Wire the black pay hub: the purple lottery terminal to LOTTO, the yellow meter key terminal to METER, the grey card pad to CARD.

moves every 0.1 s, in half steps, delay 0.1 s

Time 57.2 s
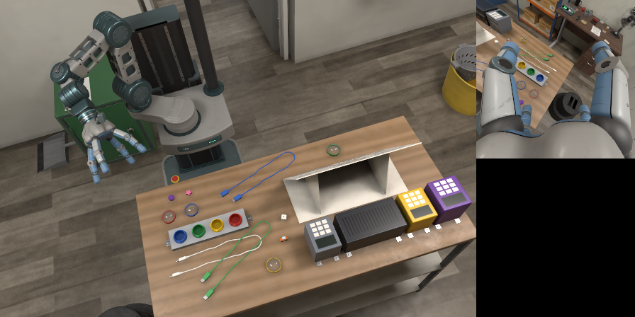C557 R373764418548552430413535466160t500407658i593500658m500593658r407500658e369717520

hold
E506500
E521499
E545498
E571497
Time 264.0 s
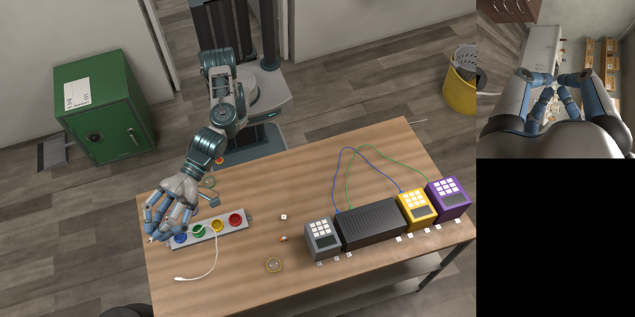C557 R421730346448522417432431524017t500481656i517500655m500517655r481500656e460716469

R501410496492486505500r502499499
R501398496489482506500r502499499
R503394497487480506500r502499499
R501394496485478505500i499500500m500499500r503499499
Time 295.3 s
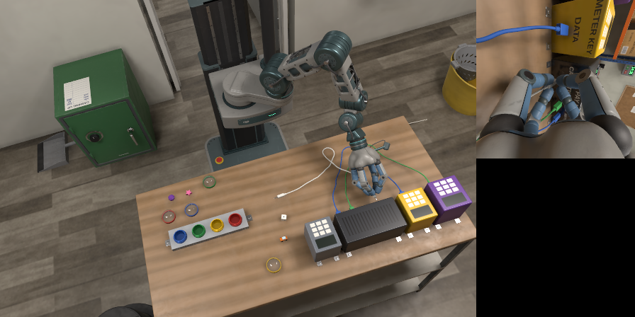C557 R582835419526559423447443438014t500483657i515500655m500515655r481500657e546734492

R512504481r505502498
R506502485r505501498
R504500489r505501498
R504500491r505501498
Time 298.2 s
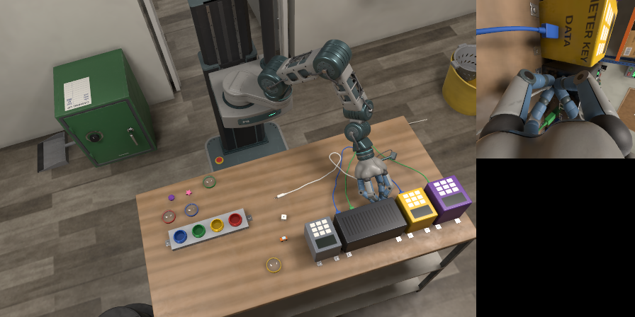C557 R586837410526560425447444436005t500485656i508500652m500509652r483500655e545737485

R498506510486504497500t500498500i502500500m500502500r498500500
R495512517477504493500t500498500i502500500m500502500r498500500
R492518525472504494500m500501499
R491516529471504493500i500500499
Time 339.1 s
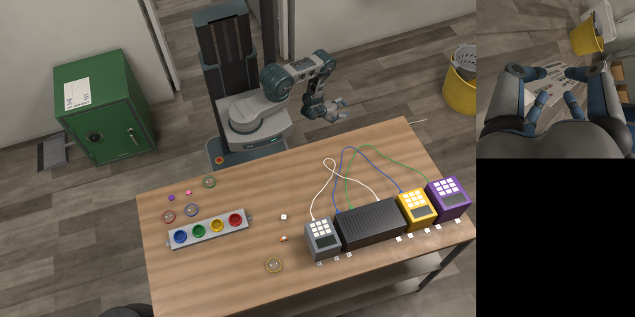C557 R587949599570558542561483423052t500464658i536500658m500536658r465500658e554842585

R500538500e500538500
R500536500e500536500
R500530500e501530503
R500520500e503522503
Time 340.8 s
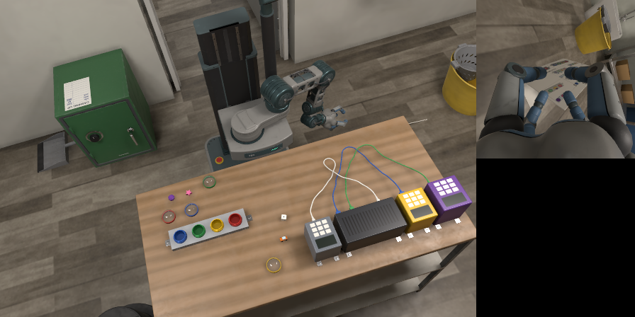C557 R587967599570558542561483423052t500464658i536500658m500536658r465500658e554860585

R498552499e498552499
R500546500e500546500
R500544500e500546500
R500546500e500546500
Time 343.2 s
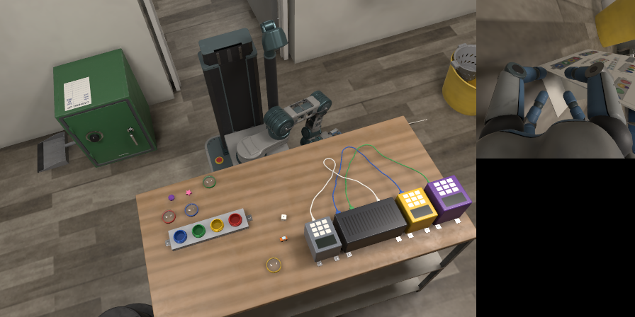C557 R587999599570558542561483423052t500464658i536500658m500536658r465500658e554912585

hold
hold
R525500503
R550500509
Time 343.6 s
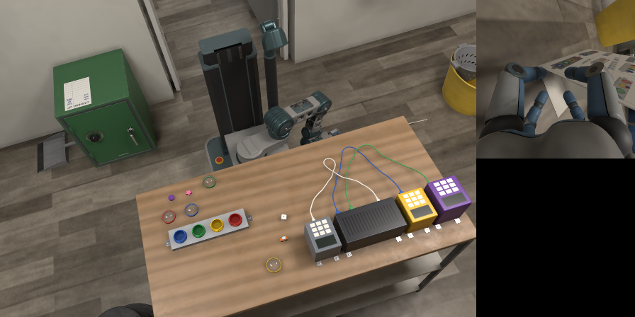C557 R587999599570558542561483423052t500464658i536500658m500536658r465500658e554912585

R567500509500502500500
R568500512
R558500510
R545498507
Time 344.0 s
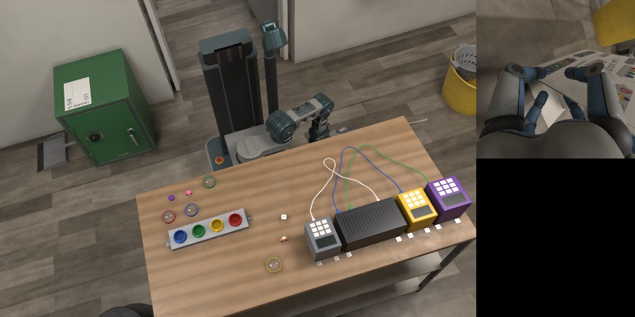C557 R601999601571557542560482422052t500464658i536500658m500536658r465500658e556910580

R525498503
hold
R500500500
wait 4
R500502500
hold
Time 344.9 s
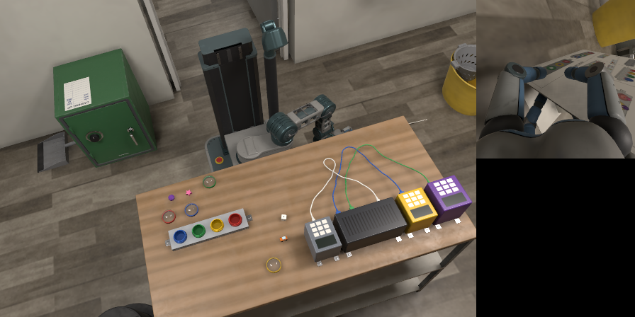C557 R605999602570558542560483422052t500464658i536500658m500536658r465500658e558909576

hold
hold
Rt500505500i495500500m500495500r505500500
hold
Rt500505500i495500500m500495500r505500500
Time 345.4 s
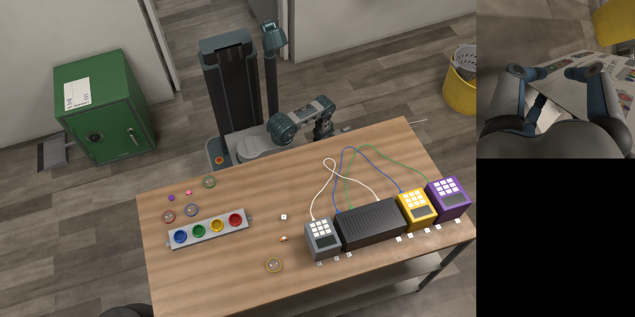C557 R605999602570558542560483422047t500467658i533500658m500533658r467500658e558910576

Rt500505500i495500500m500495500r505500500
Rt500505500i495500500m500495500r505500500
Rt500505500i495500500m500495500r505500500
Rt500505500i495500500m500495500r505500500
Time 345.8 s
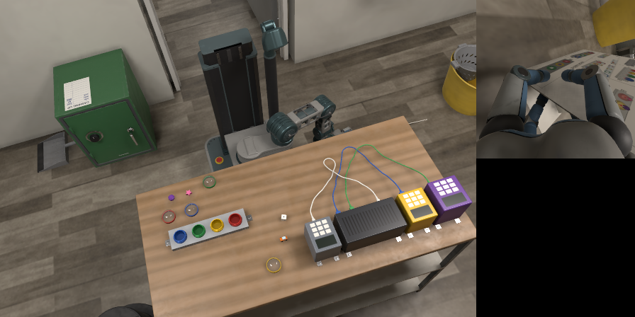C557 R605999602570558542560483422035t500474658i527500658m500527658r473500658e558910576

Rt500505500i495500500m500495500r505500500
Rt500505500i495500500m500495500r505500500
Rt500505500i495500500m500495500r505500500
Rt500505500i495500500m500495500r505500500
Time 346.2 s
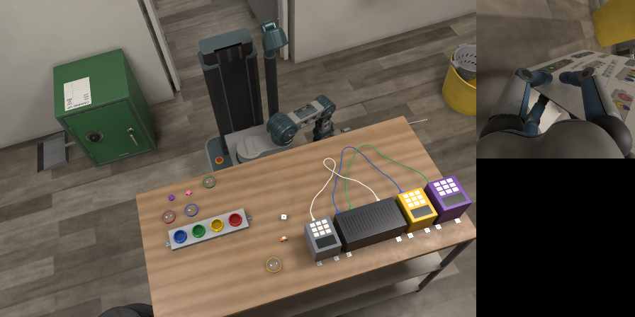C557 R605999602570558542560483422023t500480658i522500658m500522658r479500658e558910576

Rt500505500i495500500m500495500r505500500
Rt500505500i495500500m500500499r505500500
Rt500505500i495500500r505500500
Rt500505500i495500500m500502500r506500500
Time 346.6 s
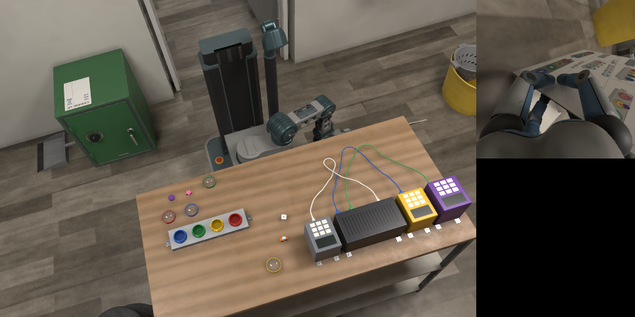C557 R605999602570558542560483422013t500486658i516500658m500519657r484500658e558910576

Rt500501500i495500500r501500500
Ri495500500r500500499
R500500500i494500500
Rt500502499i498500499m500499500r504500499
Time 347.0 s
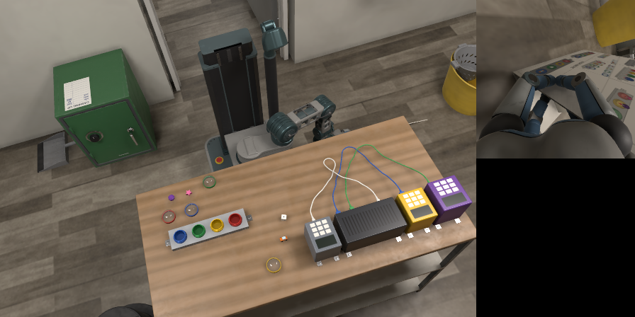C557 R605999602570558542561483422014t500487658i512500658m500520658r485500658e558910576

Rt500513493i482500489m500482491r520500490
Rt500523485i467500475m500467479r535500477
Rt500529479i459500464m500462471r542500465
Rm500466473
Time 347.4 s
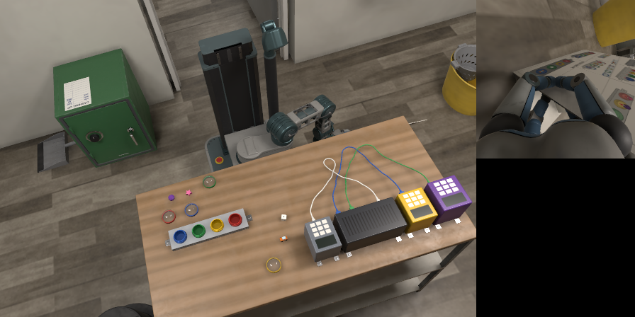C557 R605999602570558542561483422004t500490656i509500657m500513655r488500657e558910576

Rm500467474
hold
Ri461500466
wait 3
R500496500
R500490500
R500480500e499480504
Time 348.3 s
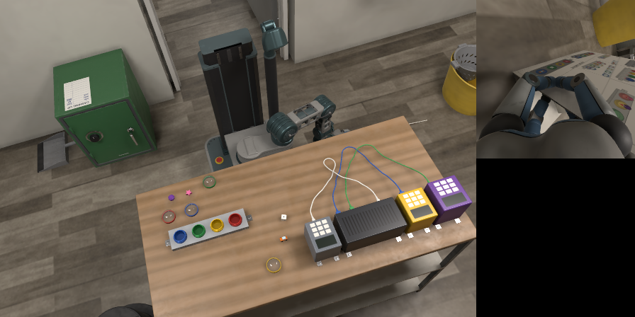C557 R605999602570558542561483422004t500490656i509500657m500513655r489500657e558910576

R500470500i461499466m501468475r540499466e497470503
R500462500i461499466m501468475r540499466e497460501
R500454500498500499500i461499466m501468475r540499466e501454503
R500444500i461498466m501467475r540498466e503446503
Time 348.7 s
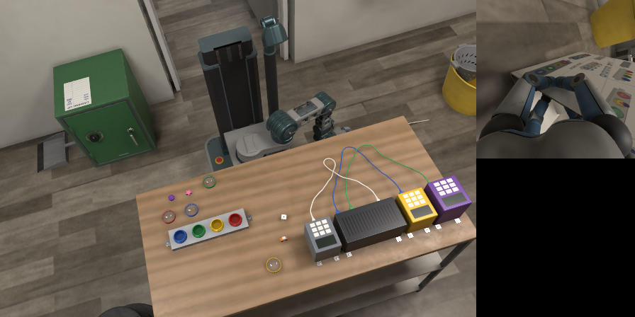C557 R605999602570558542561483422004t500490656i509500657m500513655r489500657e558904576

R500442500i461498465m501467475r540498466e500446504
R501448498i460498465m501468475r540498466e499452504
R501456498i460498465m501468475r539498466e499460502
R502454501500500496500i460498465m502468475r539498466e499458504
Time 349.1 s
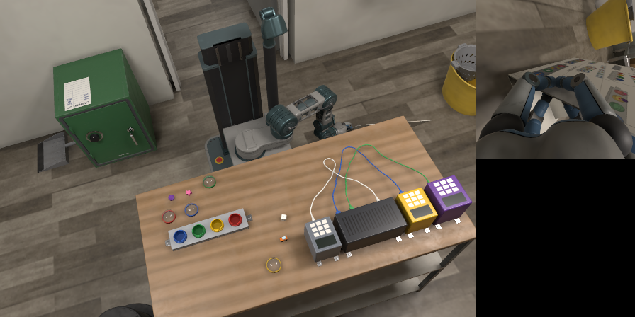C557 R605999602569559542561483423004t500490656i509500657m500513655r489500657e558892577

R502452501i460498465m502468476r539498467e499458504
R500452500t501528480i460498465m502468475r539498467e499456504
R501452498t501528480i460498465m502468476r539498467e497456503
R501452498t501528480i460498465m502468476r539498467e497456503
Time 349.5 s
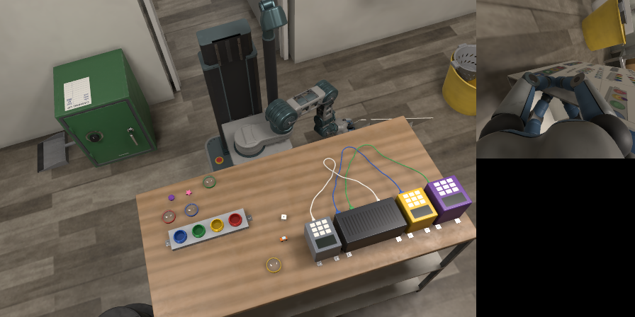C557 R605992602570558542561483423004t500490656i509500657m500513655r489500656e558883577

R501448498t501528480i460498465m502468476r539498467e499454504
R500450500t501528480i460498465m502468476r539497467e499454504
R500452500500500496500t501528480i460497465m502468476r539497467e499456504
R500452500t501528479i460497464m502468476r539497467e499456504
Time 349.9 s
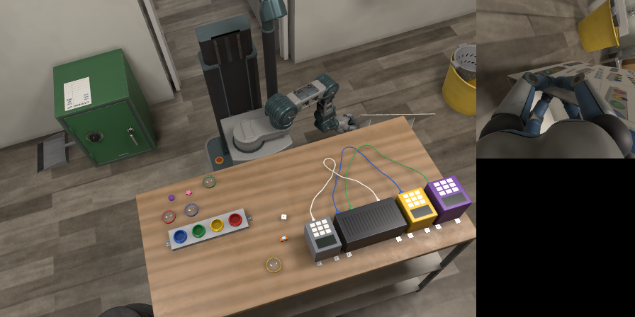C557 R605982602570559542561483423004t500490656i509500657m500513655r489500656e558872577

R500452500t501528479i460497464m502468476r539497467e497456503
R503452499t501528479i460497464m502469476r539497467e497456501
R501452498t501528479i460497465m502469476r539497467e497454501
R501450498t501528480i460497465m502469477r539497468e497454501
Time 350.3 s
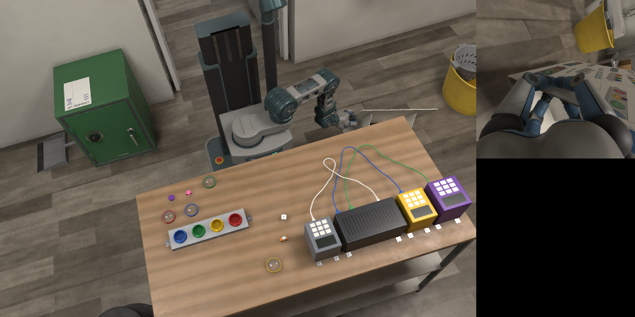C557 R605972602570558541561482423004t500490656i509500657m500513655r489500656e558863577

R500452500t501528480i460497465m502469477r539497468e497456503
R500454500t501528479i460497464m502469477r539497467e497458503
R501458498t501528479i460497464m503469477r539497467e496462500
R501466498t501528479i460497465m503469477r539497468e497468503
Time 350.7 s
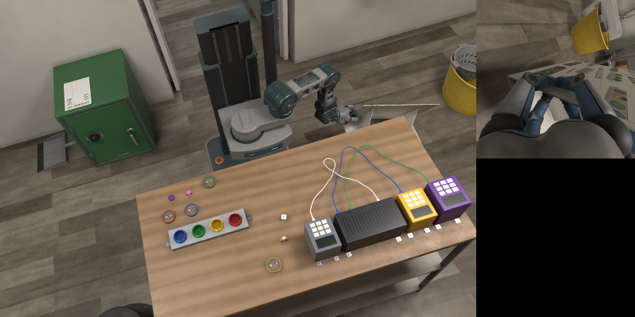C557 R605962602570558541561482423004t500490656i509500657m500513655r489500656e558853577

R501478498t501528479i460497464m503469477r539497467e497482503
R500488500t501528479i460497464m503469477r539497467e499494504
Rt501528479i460497465m503469478r538497468e499498504
Rt501528479i460497465m503470478r538497468
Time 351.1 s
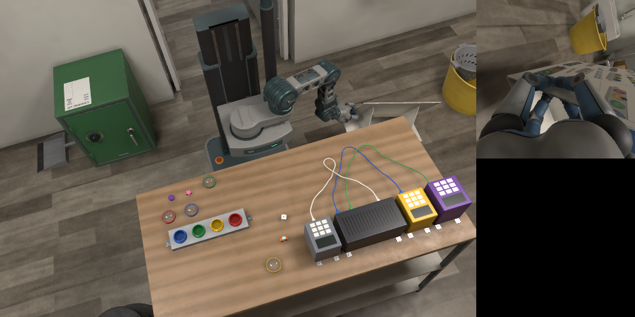C557 R605959602570558541561482422004t500490656i509500657m500513655r489500656e558848576

Rt501528479i460497464m503470478r538497468
Rt501528479i460497464m503470478r538497468
Rt501528479i460497464m503470478r538496468
Rt501528479i460497464m503470478r538496468
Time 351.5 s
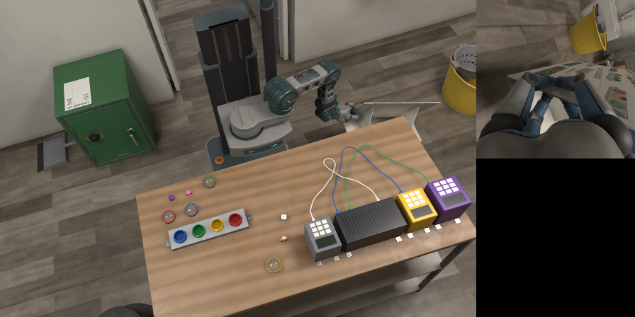C557 R605958602570558541561482423004t500490656i509500657m500513655r489500656e558848576

R500492500t501528479i460496464m503470478r538496468
R500482500t501528479i460496464m503470478r538496468e499488504
R501472498t501529479i460496464m503470478r538496468e499474504
R501464498t501529479i460496464m503470478r538496468e497468501
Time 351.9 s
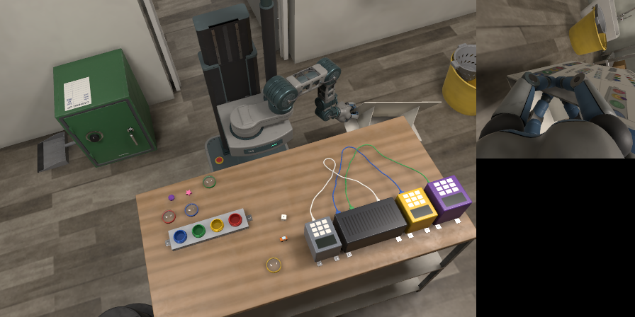C557 R605956602570558541561482422004t500490656i509500657m500513655r489500656e558847577

R500458500t501529479i460496465m503470479r538496469e497460501
R502448501t501529479i460496465m503470479r538496469e497452503
R500440500t501529479i460496464m503470479r538496469e499444504
R501440498t501529479i460496464m504470479r538496469e499444504
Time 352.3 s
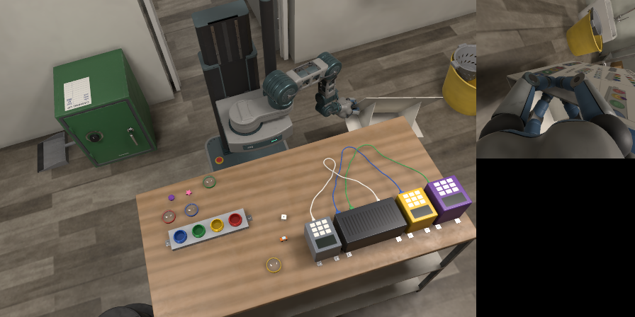C557 R605947602570558542561482423004t500490656i509500657m500513655r489500656e558838577

R501444498t501529479i460496465m504471479r538496469e499448504
R501452498t501529479i460496465m504471479r538496469e497454503
R500454500t501529479i460496465m504471479r538496469e497456503
R500454500t501529479i460496464m504471479r538496469e497458503
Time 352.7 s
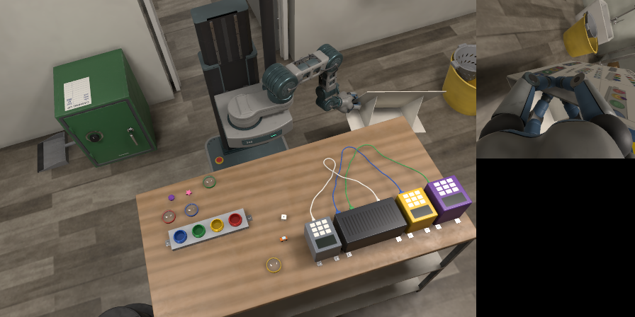C557 R605936602570558541561482423004t500490656i509500657m500513655r489500656e558827577

R500448500t501529479i460496464m504471479r538496469e499452504
R501448498t501529478i460496464m504471479r538496469e497452501
R501450498t501529478i460496464m504471479r538496469e497454501
R501452498t501529479i460496465m504471480r538495469e497456503
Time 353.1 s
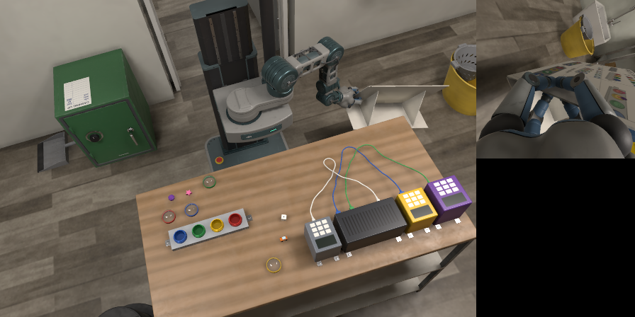C557 R605925602570558542561482423004t500490656i509500657m500513655r489500656e558816577

R500452500t501529478i460496464m504471479r538495469e497456503
R500452500t501529478i460496464m504471479r537495469e497454503
R500452500t501529478i460496464m504471479r537495469e497456503
R500452500t501529479i460495465m504472480r537495470e497456501
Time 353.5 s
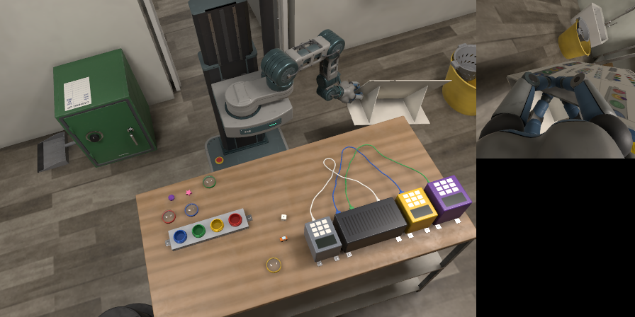C557 R605916602570558541561482423004t500490656i509500657m500513655r489500656e558807577

R501450498t501529479i460495465m504472480r537495470e499454502
R501450498t501529478i460495464m504472480r537495469e497454503
R501450498t502529478i460495464m504472480r537495469e497454503
R500452500t502529478i460495464m504472480r537495469e497456503
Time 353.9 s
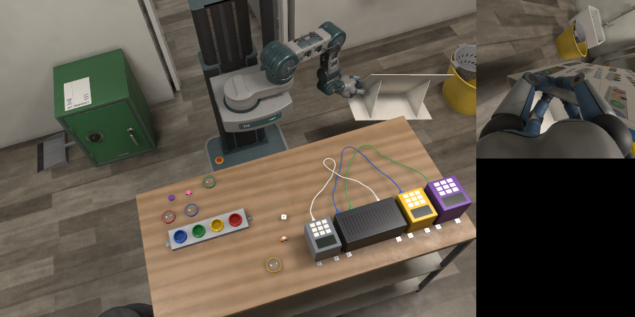C557 R605906602570558541561482423004t500490656i509500657m500513655r489500656e558797577

R500458500t502529478i460495465m504472480r537495470e497460501
R500466500t502529478i460495465m505472480r537495470e496470500
R501476498t502529478i460495464m505472480r537495470e497480503
R498484499t502529478i460495465m505472481r537495470e498490506
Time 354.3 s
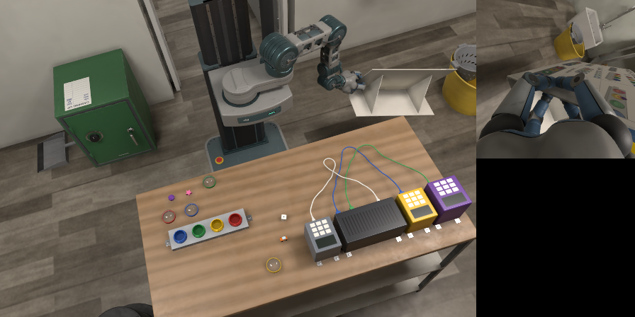C557 R605898602570558541561482423004t500490656i509500657m500513655r489500656e558788576

Rt502529478i460495465m505472481r537495470e499496504
Rt502529478i460495465m505472481r537495470e499500504
R501498498t502529478i460495464m505472481r537495470e499502504
Rt502529478i460495465m505472481r537495470e499504504
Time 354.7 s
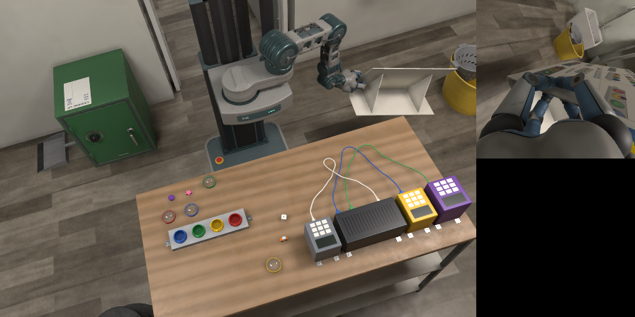C557 R605897602570558541561482422004t500490656i509500657m500514655r489500656e558786576

Rt502529478i461495465m505473481r537495470
R500492500t502529478i460495464m505473481r537494470
R501470496t502529478i460495464m505473481r537494470
R502438494t502529478i461495465m505473481r537494471
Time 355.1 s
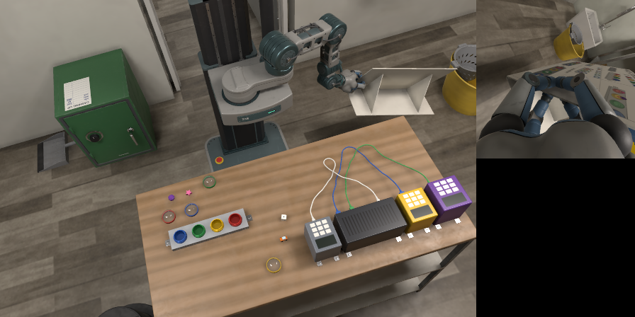C557 R605896602570558541561482423004t500490656i509500657m500514655r489500656e558786577

R504410491t502529478i460495465m505473481r536494471
R504394491t502529478i460495465m505473481r536494471
R504386491502500494500t502529478i461495465m505473481r536494471
R502384490t502529478i461494466m505473482r536494471
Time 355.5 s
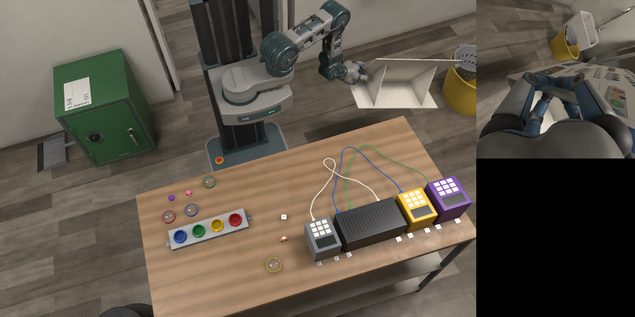C557 R605877600570558541561482422004t500490656i509500657m500514655r489500656e559770576

R503384488500500494500t502529478i461494465m505473481r536494471
R505384487501500492500t502529478i461494465m505473481r536494471
R507386481503500493500t502529478i461494465m505473482r536494471
R508388475503498493500t502529478i461494465m505473482r536494471
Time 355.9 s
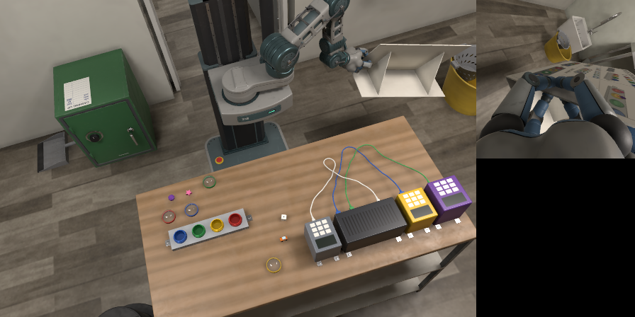C557 R606854597571556542560482422004t500490656i509500657m500514655r489500656e556748570

R509392465503498493500t502529478i461494466m506473482r536494472
R513394456503498493500t502529478i461494466m506474482r536494472
R517400445503500493500t502529478i460494465m506474482r536494472
R520408433504500491500t502529478i460494465m506474482r536494472
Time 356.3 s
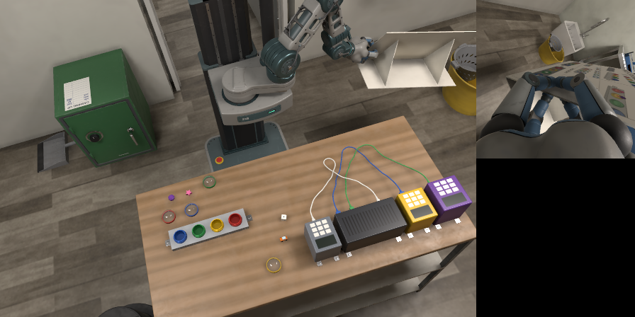C557 R608832590572554544560482422004t500490656i509500657m500514655r489500656e547729554

R524422421504498491500t502529478i461494466m506474482r536494472
R528434412503498493500t502529478i461494466m506474482r536494472
R529446404503498493500t502529477i461494465m506474482r536494471
R530458400504498491500t502529478i461494466m506474483r536493472
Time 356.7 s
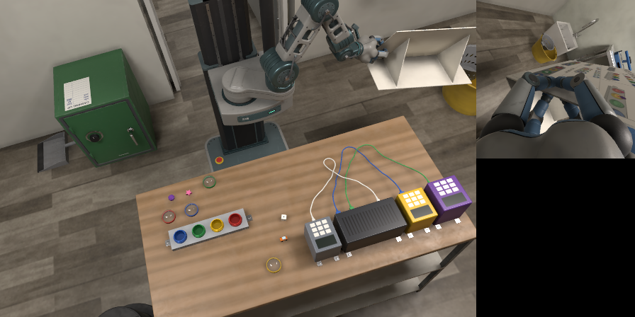C557 R613817573574551545560482422004t500490656i509500657m500514655r489500656e539719532

R531474394505498491500t502529478i461494465m506474482r536493472
R532484390505498491500t502529478i461494465m506474482r536493472
R532492390t502529478i461494466m506474483r535493472
R532496390503498493500t502529478i461494465m506474483r535493472
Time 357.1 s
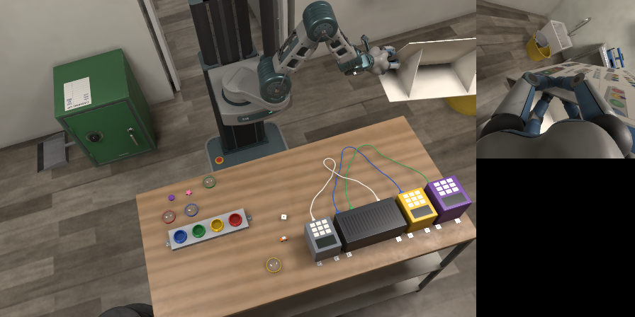C557 R619812551575547547560482422005t500490656i509500657m500514655r489500656e537720511

R531498392504498491500t502529478i461494465m506474483r535493472
R530500389504498491500t502529478i461494465m506474483r535493472
R528502391503498493500t502529478i461494465m506474483r535493472
R528502391503500493500t502529478i461494466m506474483r535493473
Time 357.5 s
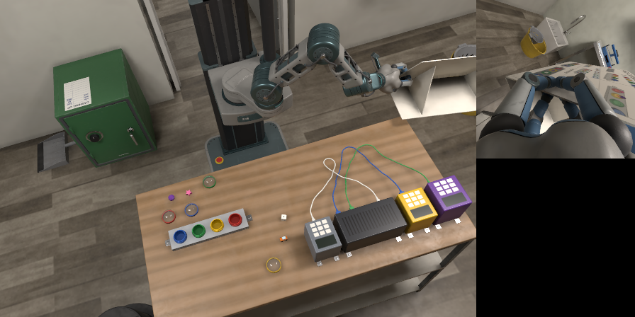C557 R626812528576543548560481422005t500490656i509500657m500514655r489500656e538726493

R526504390503500493500t502529478i461493466m506475483r535493473
R524506389503500493500t502529478i460494465m506475483r535493473
R519510391503498493500t502529478i460493465m507475483r535493473
R515514396503498493500t502530478i461493466m507475483r535493473
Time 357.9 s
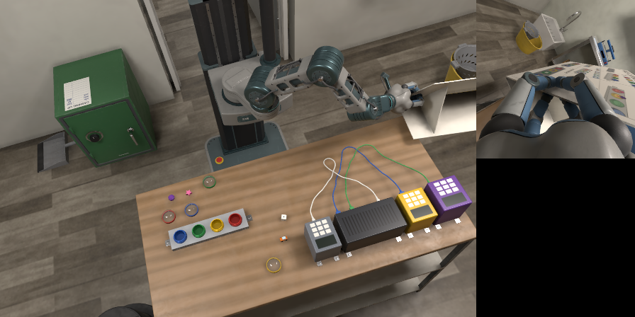C557 R632814505577541550560481422005t500490656i509500657m500514655r489500656e539734477

R509514411t502530478i461493466m507475483r535493473
R504514429502500494500t502530478i461493465m507475483r535493473
R501524460t502530477i461493465m507475483r535493473
R500536485t502530477i461493465m507475483r535493473
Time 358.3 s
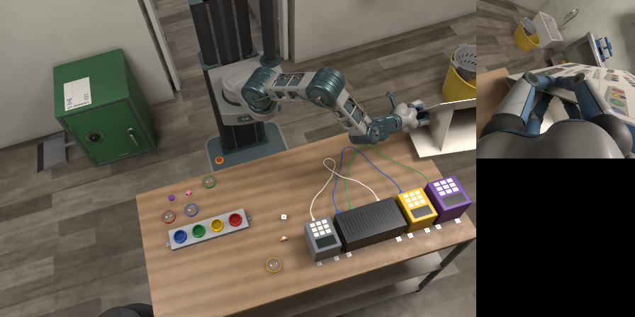C557 R633817488577539551561481423005t500490656i509500657m500514655r489500656e538744464

R500536500t502530477i461493466m507475483r535493473
R499528502500502496500t502530477i461493465m507475483r535492473
R500520500t502530477i461493465m507475483r535492473
R500512500t502530477i461493465m507475483r535492473
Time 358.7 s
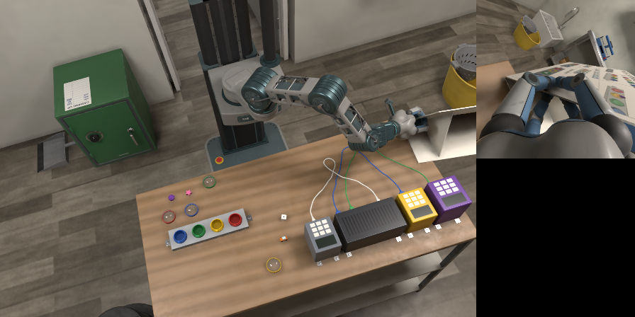C557 R633824487577538551560481422005t500490656i509500657m500514655r489500656e540750462

R500506500t502530477i461493466m507475483r535492473
Rt502530477i461493466m507475483r534492473
Rt502530477i461493466m507476483r534492473
Rt502530477i461493466m507476484r534492474
Rt502530477i461493466m507476484r534492474
R492506499t502530477i461493466m507476484r534492474
R481506495501500496500t502530477i461493466m507476484r534492474
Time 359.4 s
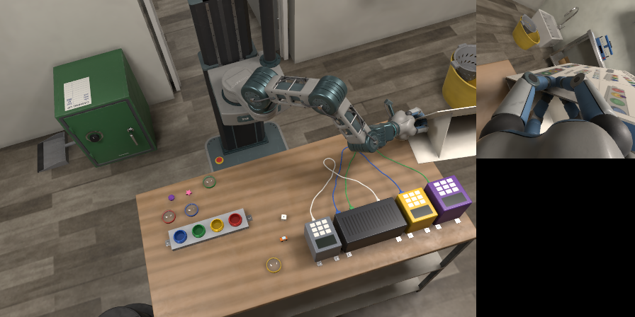C557 R633825487578538550560481422005t500490656i509500657m500514655r489500656e540751462

R469506492503500497500t502530477i461493466m507476484r534492474
R461506489503500497500t502530477i461492466m508476484r534492474
R453506488t502530477i461492466m508476485r534492474
R447506488t502530477i461492466m508477485r534492474
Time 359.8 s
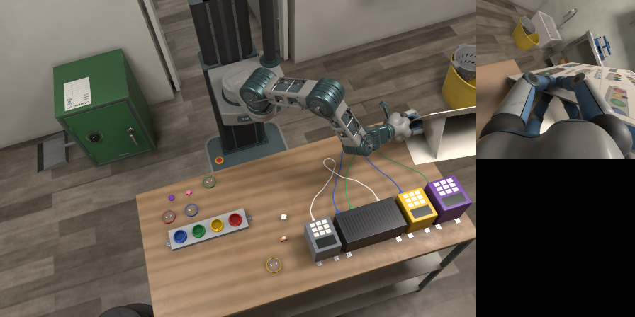C557 R628825485578536551559481422004t500490656i509500657m500513655r489500656e537751459

R439506485t503530477i461492466m508477485r534492474
R432506482t503530477i461492466m508477485r534492474
R426506480502498501500t503530477i461492466m508477485r534491475
R421506478t503530477i461492466m508477485r534491475
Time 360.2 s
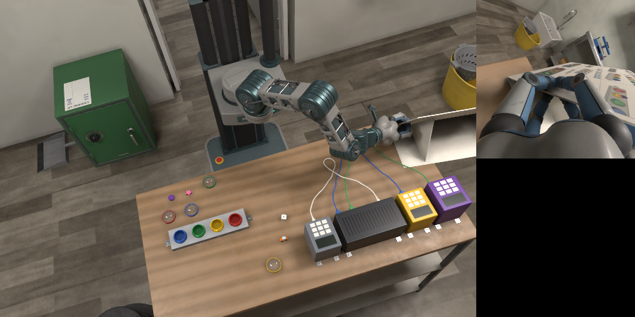C557 R617825482579535551559481422004t500490656i509500657m500514655r489500656e531748455

R416506478t503530477i461492466m508477485r533491475
R414506477t503530477i461492466m508477485r533491475
R416506478t503530477i461492466m508477485r533491475
R416506478501500503500t503530477i461492466m508477485r533491475
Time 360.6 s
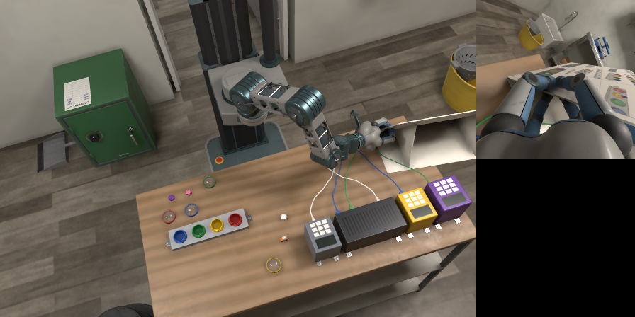C557 R600825478578535551559481422004t500490656i509500657m500514655r489500656e520746448

R414506477t503530477i461492466m508477486r533491475
R414506477t503530477i461492466m508478486r533491475
R414506477499498502500t503530477i461492466m508478486r533491475
R416506478t503530477i461492466m508478486r533491475
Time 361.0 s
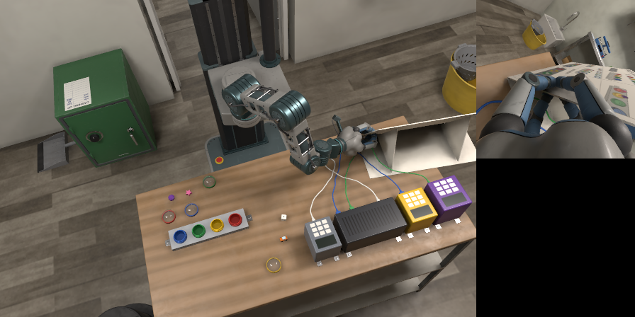C557 R584825473578536551559482422004t500490656i509500657m500513655r489500656e508744443

R416508480500498504500t503530477i461492466m508478486r533491475
R416508478t503530477i461492466m508478486r533491475
R416508478500496504500t503530477i461492466m509478486r533491475
R416508478t503530477i461492466m509478486r533491475
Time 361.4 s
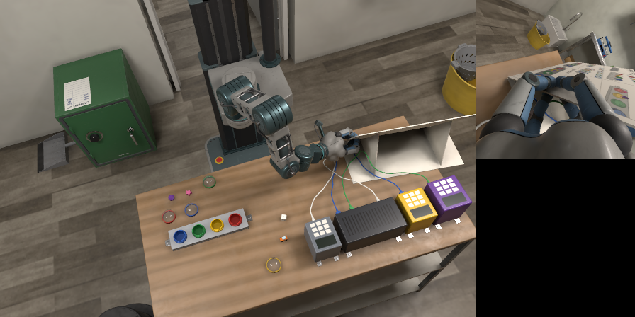C557 R567825469577538551560482422004t500490656i509500657m500513655r489500656e495742438

R416508478499496502500t503530477i461492466m509478486r533491475
R416508478499496502500t503530477i461492466m509478487r533491476
R416508478499494504500t503530477i461492466m509478487r533491476
R416508478t503530477i461491466m509479487r533490476
